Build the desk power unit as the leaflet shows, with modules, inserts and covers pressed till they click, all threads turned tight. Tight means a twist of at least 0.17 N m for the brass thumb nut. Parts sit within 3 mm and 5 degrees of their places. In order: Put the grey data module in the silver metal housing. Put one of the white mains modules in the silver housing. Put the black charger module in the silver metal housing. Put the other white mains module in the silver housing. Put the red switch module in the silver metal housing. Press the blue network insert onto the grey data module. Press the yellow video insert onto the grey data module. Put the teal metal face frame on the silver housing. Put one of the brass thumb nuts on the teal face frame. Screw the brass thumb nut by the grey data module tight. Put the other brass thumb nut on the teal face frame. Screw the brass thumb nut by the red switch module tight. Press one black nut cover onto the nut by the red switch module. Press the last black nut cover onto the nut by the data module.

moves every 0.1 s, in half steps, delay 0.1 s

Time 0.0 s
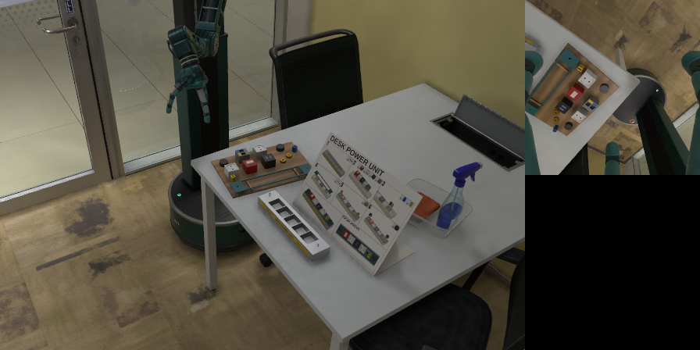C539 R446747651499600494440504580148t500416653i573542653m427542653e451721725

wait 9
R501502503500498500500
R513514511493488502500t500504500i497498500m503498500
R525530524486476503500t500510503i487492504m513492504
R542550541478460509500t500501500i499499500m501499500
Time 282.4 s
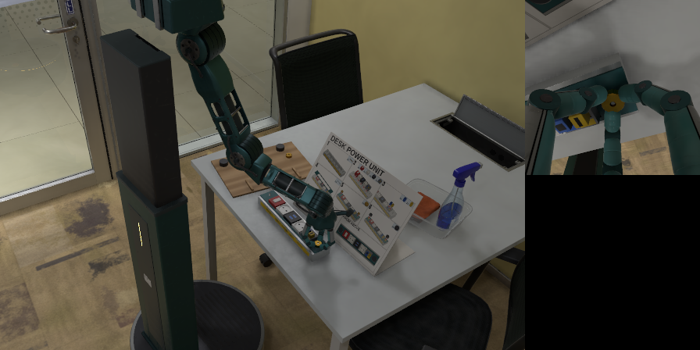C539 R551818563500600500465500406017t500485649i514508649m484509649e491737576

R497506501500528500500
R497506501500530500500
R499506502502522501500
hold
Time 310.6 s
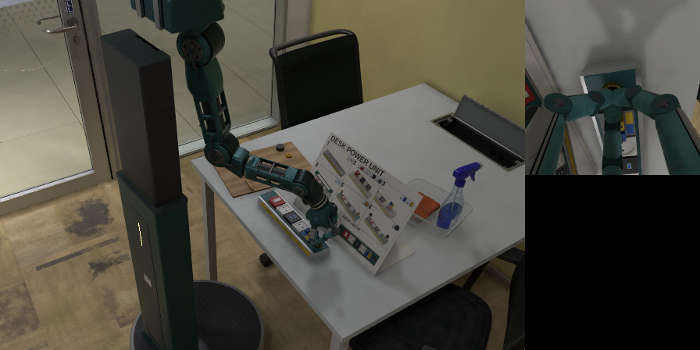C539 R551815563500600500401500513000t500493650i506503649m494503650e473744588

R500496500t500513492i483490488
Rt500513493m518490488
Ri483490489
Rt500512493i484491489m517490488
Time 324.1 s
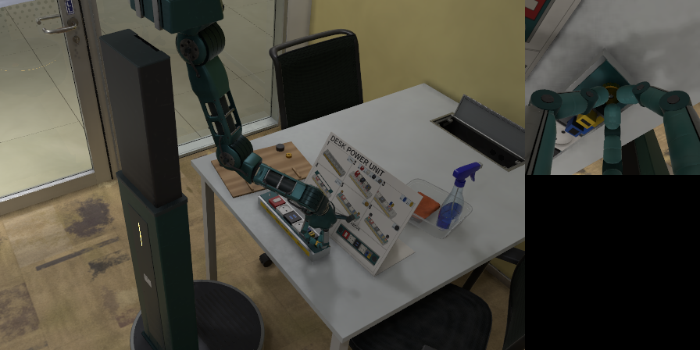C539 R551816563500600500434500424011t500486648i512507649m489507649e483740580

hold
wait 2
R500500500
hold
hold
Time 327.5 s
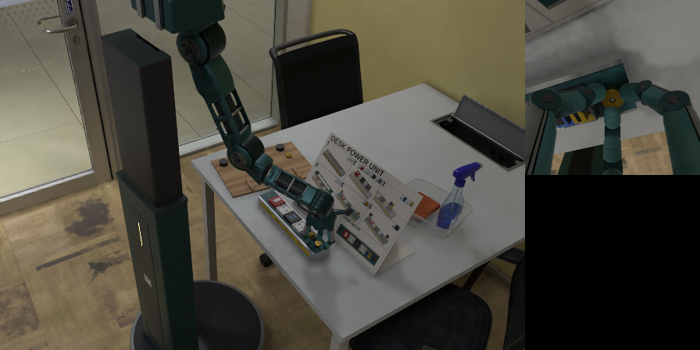C539 R551818563500600500471500404017t500483651i515509651m486508651e491737575

R498500499500520500500
R500500500500526500500
R500500500500528500500
R498500499500530500500
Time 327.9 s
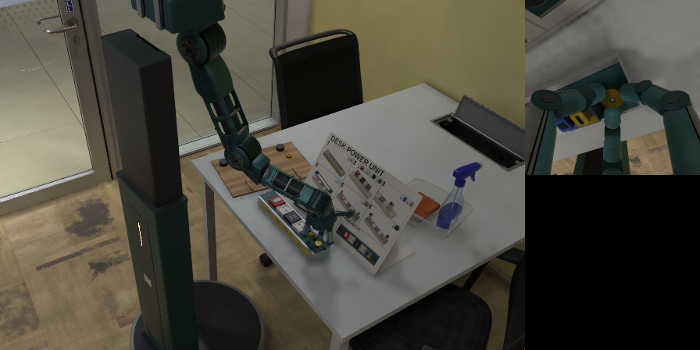C539 R551818563499600500458500409017t500483651i515509651m486508651e489738576

R498500499500530500500
R500500500500528500500
R498500499500528500500
R498500499498522499500
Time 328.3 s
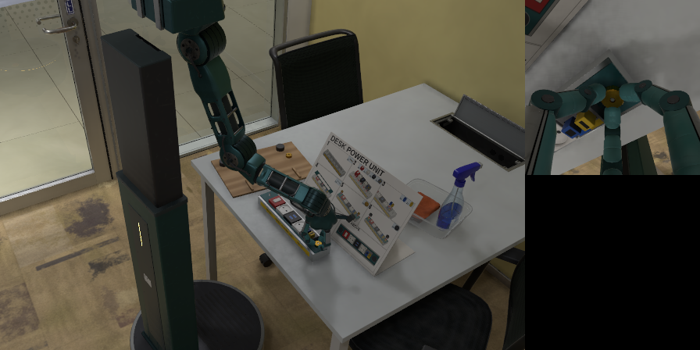C539 R551818563499600501440500420017t500483651i515509651m486508651e486740578

hold
R498500499500502500500
hold
Rt500536475i459476460m541476459
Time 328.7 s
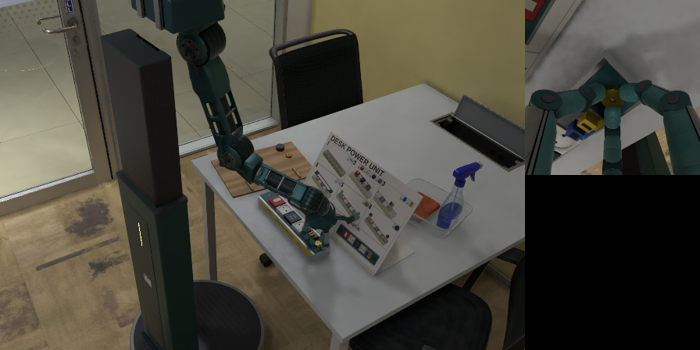C539 R551818563500600500434500425017t500483651i515509651m486508651e484740580

Rt500519490i477486485m523486484
Rt500499500i499500500m501500500
Ri501500500m499500500
Rt500499500i501501500m499501500
R500502500t500499499i501501499m499501499
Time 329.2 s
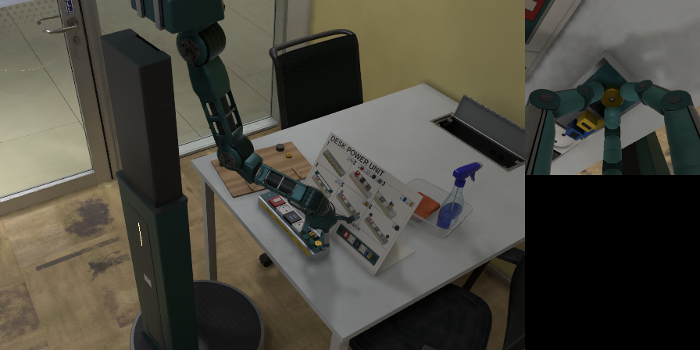C539 R551817563500600500434500425021t500480652i517510652m485509652e484740580

hold
Ri501501500m499501500
Rt500499500
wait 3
Rm499501500
R500502500
hold
Rt500501500i501501501m499501501
hold
hold
R500500500t500498501i503502501m497502501
R500488500t500500501i499499500m501499500
R500474500t500510496i487492493m513492493
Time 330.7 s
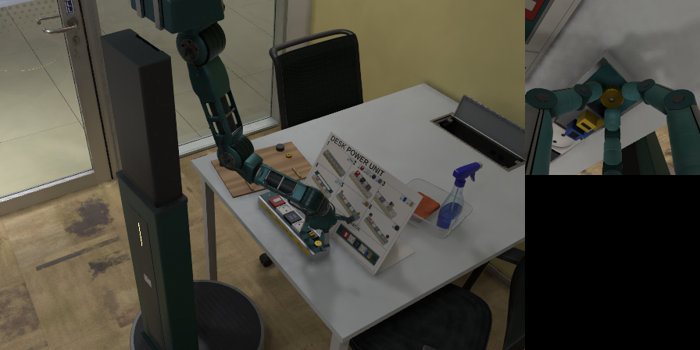C539 R551817563500600500434500425025t500478651i518510652m483510652e484740579

R500478500t500526486i468482478m532482477
Rt500536474i459476460m541476459
Rt500494505i508505507m492504507
Rt500492508i507504508m493504508
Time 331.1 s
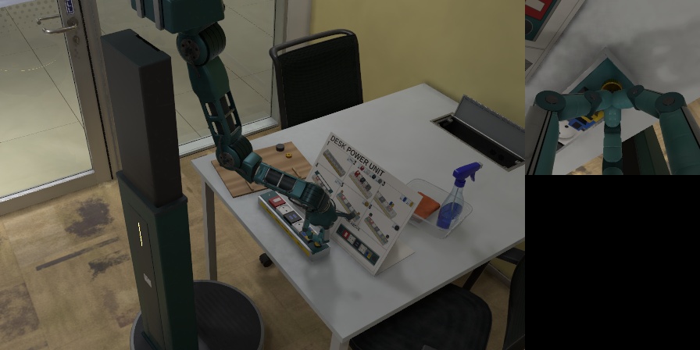C539 R551814563500600500434500425000t500493645i506503645m495503645e483741580

Rt500493507i506503507
Rt500500503i500500503m499500503
R500498500t500505498i494497497m505497497
Rt500521488i475486482m525486482
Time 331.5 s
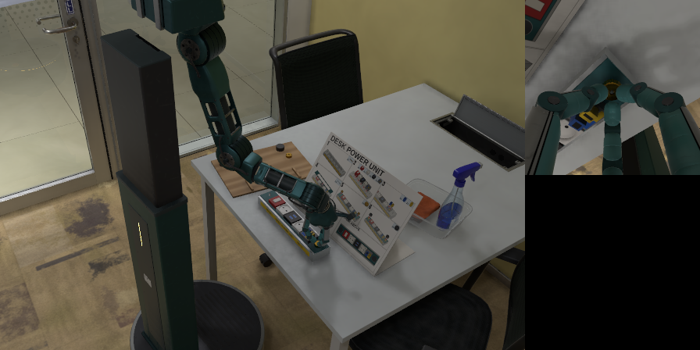C539 R551814563500600500434500425010t500486653i512507653m489506653e483741580

Rt500502500i499500500m501500500
Rt500499501i500500501m500500501
Rm499500501
Rt500505497i493496496m507496496
Rt500503499i496498498m504498498
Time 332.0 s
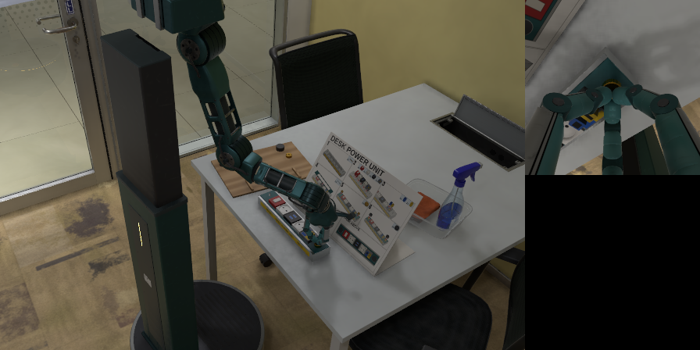C539 R551814563500600500434500425000t500491651i507504651m493504651e483741580

Rt500510495i488493492m512493492
Rt500504498i495497497m505497497
R500500500500494500500t500498502i502501502m497501502
R500500500500460500500i503502502
R500500500500422500500i502501501
R503500499500402500500
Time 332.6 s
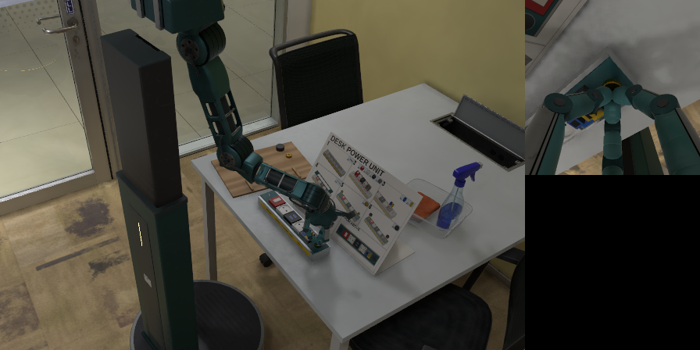C539 R551814563500600500443500418002t500490652i508505652m492505652e485740579

R503500499500398500500
R502500501500398500500
R499500502499400502500
R499500502499400502500
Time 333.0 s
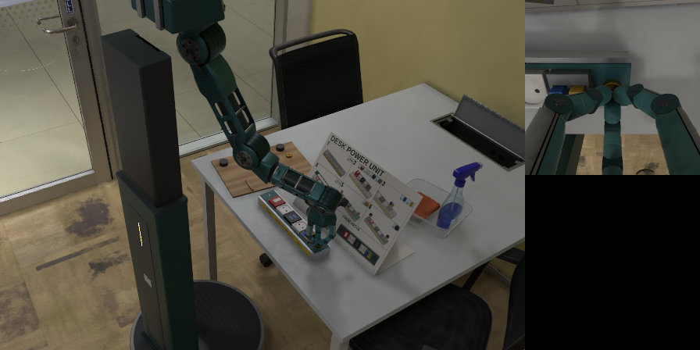C539 R551814563501600499513499401004t500490653i509505652m491505652e497734574

R500500500501406503500
R502508501502440501500
R502514501500486500500
R500514500498542499500t500500499
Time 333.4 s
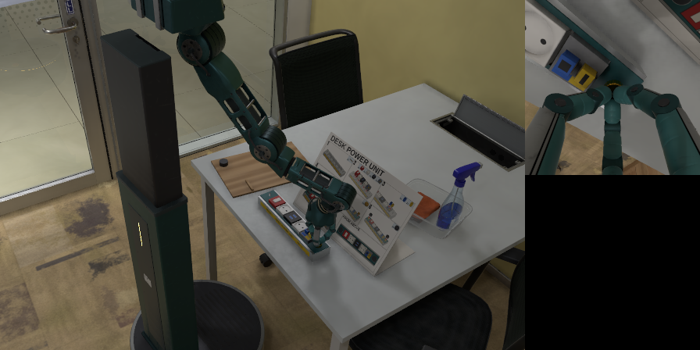C539 R551815563500600500568500427004t500489653i509505652m492505652e508727572

R500514500500588500500
R500514500500612500500t500501499i501500501
R500514500500618500500
R500514500500616500500
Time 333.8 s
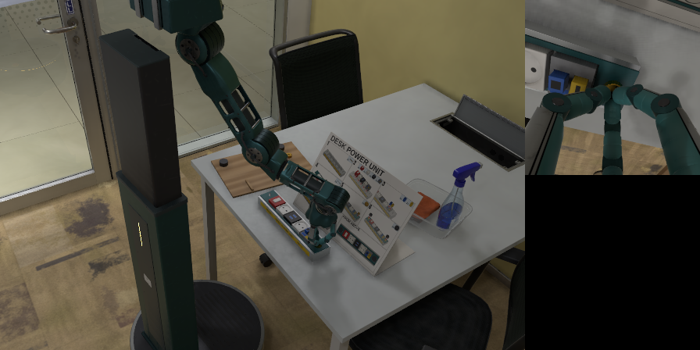C539 R551815563500600499525499403003t500489653i508505651m492505651e501732573

R500514500501616498500i502501502m498501502
R501514498501616498500
R501514498501618498500t500502499
R498514499500616500500i503502503
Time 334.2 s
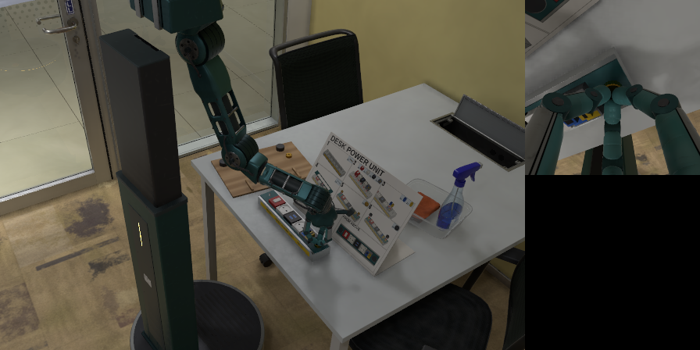C539 R551815563499600500446499416003t500488653i508504651m492505651e486739578

R498514499500614500500t500503500m498501503
R498514499501606498500t500503499i504502503
R496514499499596497500m498501503
R498510499498574499500t500504499i505503503
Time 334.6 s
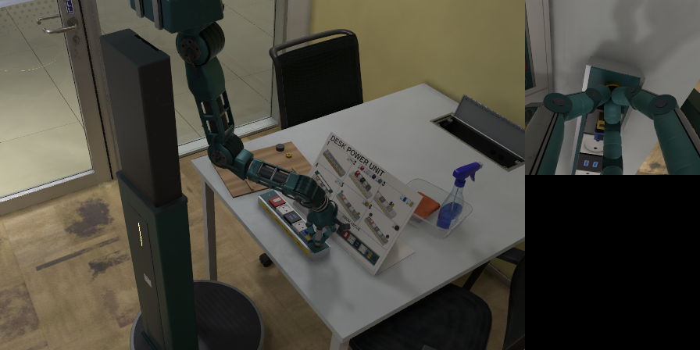C539 R551815563499600500402499481003t500489653i507504652m492505652e476743585

R498502499500540500500m497502503
R498498499t500504498i505503502m497502502
hold
R497500501t500500499
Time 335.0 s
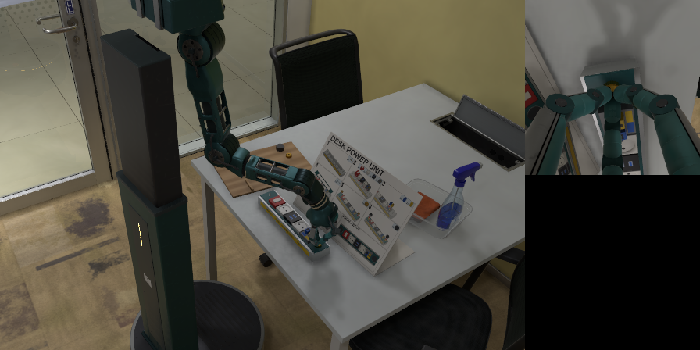C539 R551814563499600500401499514004t500491652i510506654m491505654e473743587

Rt500498501i500500499m498501500
Ri498499498
Rt500498501i497498499
Ri498499499m501499499
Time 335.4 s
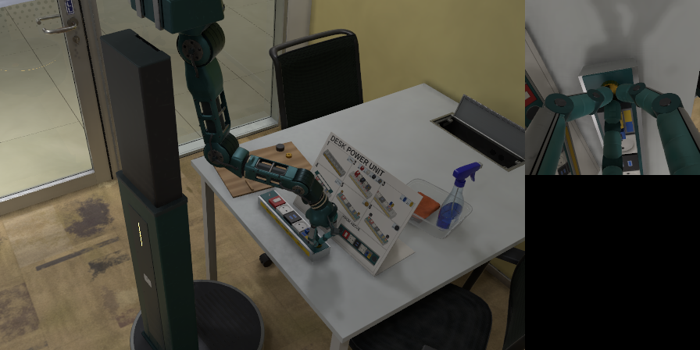C539 R551814563499600500401499514006t500491652i511506653m489506654e473743587

R502498501
R502498501m502499499
hold
hold
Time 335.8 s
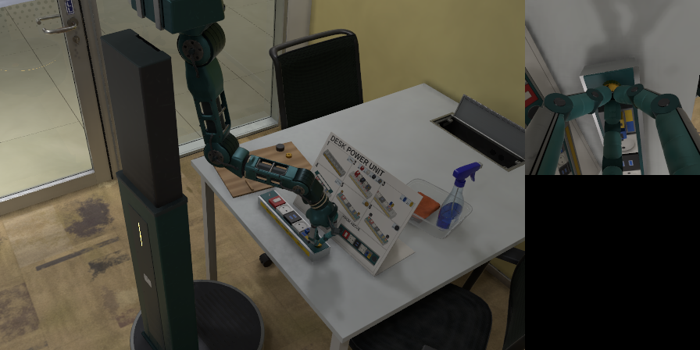C539 R551814563499600501401499515005t500490653i509505652m490506653e473743587

R502500501499500497500
R502500501499494497500t500497500i502501500m498501500
R499502502498466499500t500496500i503502500m497502500
R498500499500434500500
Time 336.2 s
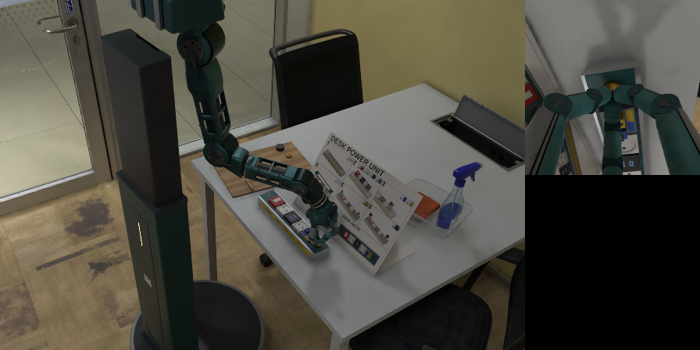C539 R551814563500600500401500513005t500489653i509505652m491505653e473743588

R500500500500416500500
R503498499500406500500
R501500498500402500500
R501500498500404500500
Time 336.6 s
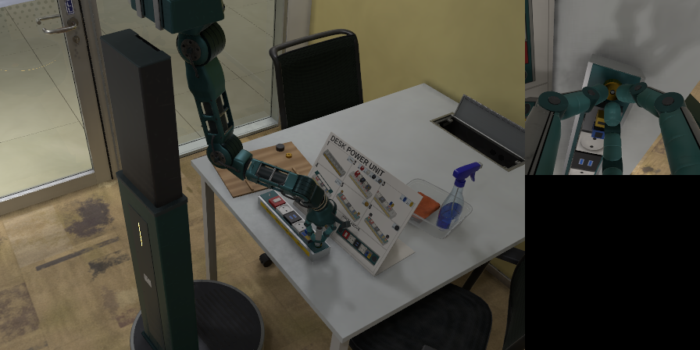C539 R551814563500600500409500458011t500486653i512507652m488507653e477743584

R501500498500404500500
R501500498502404501500t500499500i501501500m499500500
R500498500502432501500t500494500i506503500m494503500
R500498500502470501500t500491500i508505500m492505500
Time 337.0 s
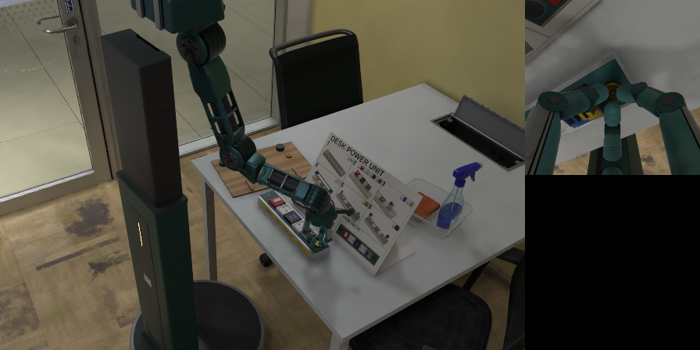C539 R551814563501600500458500409012t500486653i512507652m488507653e487739578

hold
R500500500
hold
hold
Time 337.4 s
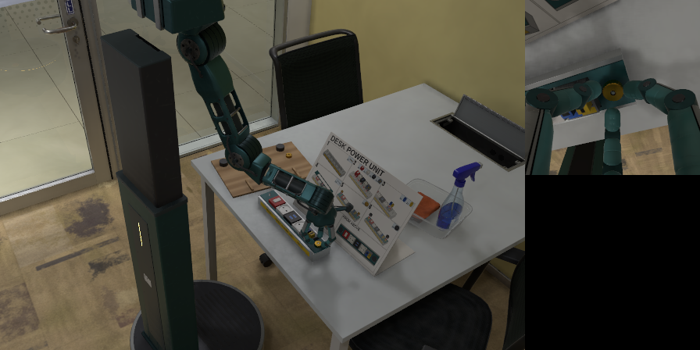C539 R551814563501600501471501404029t500477653i520511652m480511653e490738576

R500506500
R500516500
R500518500
R500516500
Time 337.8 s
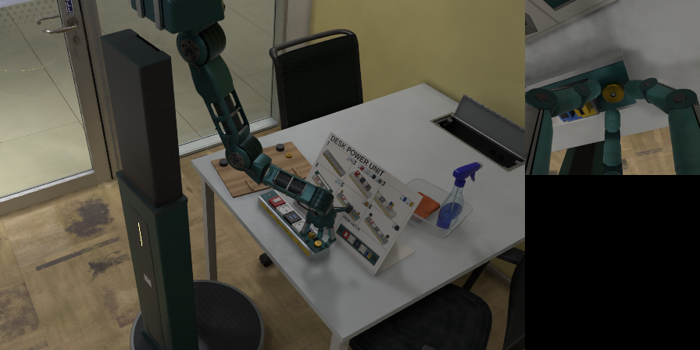C539 R551815563500600501471501404030t500477653i520512652m480512653e490738576

R500510500
R500504500t500502500i499500500m502499500
Rt500505500i496498500m504498500
Rt500505500
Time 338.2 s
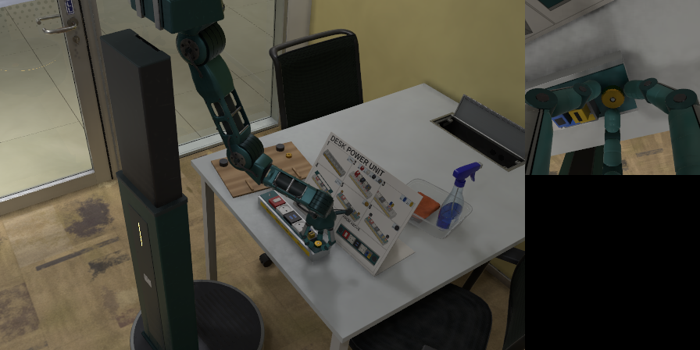C539 R551817563500600501471501404029t500477653i520512652m480512652e491737575

Rt500505500i496498500m504497500
Rt500501500i499500500m505497500
hold
Rt500500499m506497499
Rm506497499
Rm506496499
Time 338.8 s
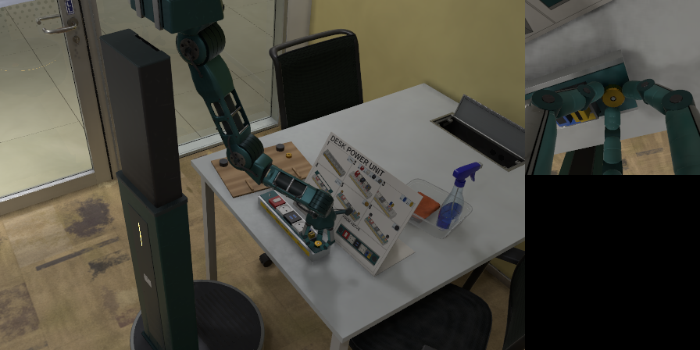C539 R551817563500600501471501404024t500480653i518511653m483510653e491737575

hold
Rm506496499
Rm507496499
Rm504497499
Rt500512495i484491492m516490491
Rt500527485i467481476m534481473
Rt500538473i455474456m544475453
Rt500537472i455474455m544475453
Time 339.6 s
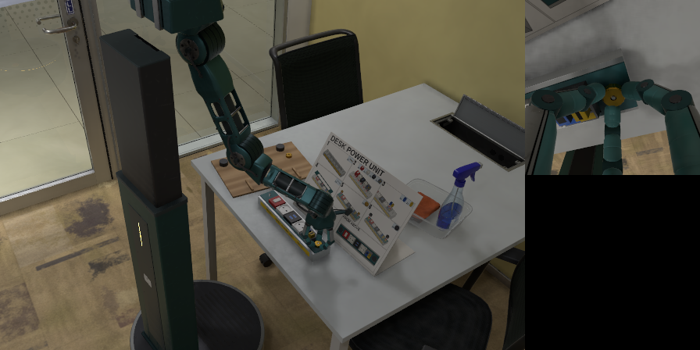C539 R551817563500600501471501404018t500482652i517510652m487508652e491737575

hold
R505502498498500499500m542476455
R507502499498508499500m542476455
R507502499500520500500
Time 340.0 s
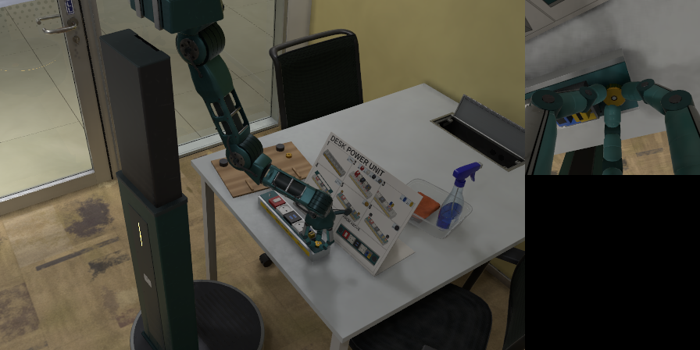C539 R550817563500600500471500404016t500484651i517510652m488507651e491737576

R505502498501526498500
R505502498501528498500
R505502498500530500500
R505502498500530500500
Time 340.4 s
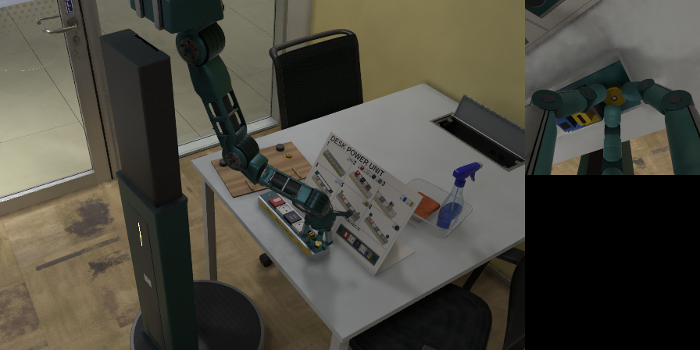C539 R550817563501600500456501410016t500484651i517510652m488507651e488739577

R505502498500530500500
R505502498500530500500
R506502496500520500500
R504502495500510500500
